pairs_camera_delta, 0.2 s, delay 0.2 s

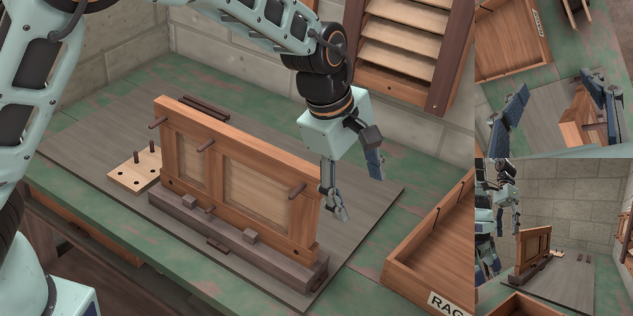R 193 52 890, 34 70 63, -67 65 -36, 88. Base. Camera 878, 2 -78 -62

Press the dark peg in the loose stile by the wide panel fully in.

position x=-54 y=-42 z=+10 rotation rx=-4.4 ry=-13.0 rz=+7.5 | base forward=+0 left=+0 turn_left=+0.0
